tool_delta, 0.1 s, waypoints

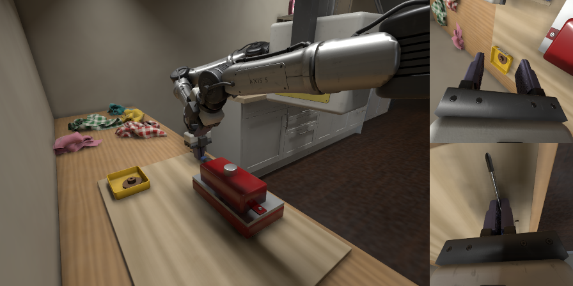R -78 396 794, 0 100 0, 82 0 57, 5. L -59 192 591, -40 71 58, 41 71 -58, 54. Base. Camera 427, -1 40 92, 100 3 0

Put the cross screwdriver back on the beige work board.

R500500501500500500495 L500500500499500501500 B500500500
